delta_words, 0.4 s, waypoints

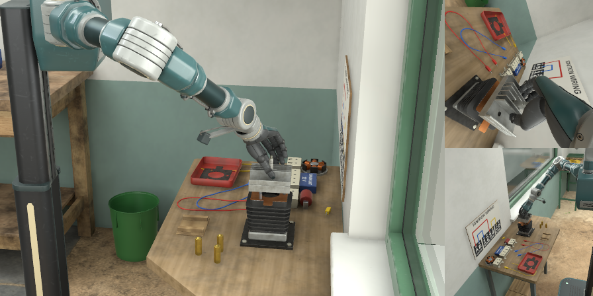R 123 645 1539, 47 88 -6, 12 0 99, 42, tips 14 20 124, 21 76 125, 4 77 125, -13 73 121, -27 71 109. Base. Camera 829, 0 36 93, 100 0 0

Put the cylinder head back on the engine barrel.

R left 1 down 7 near 1 tipaway 0 close 15t501540485i500475493m500487496r501495499l500500500 B500500500
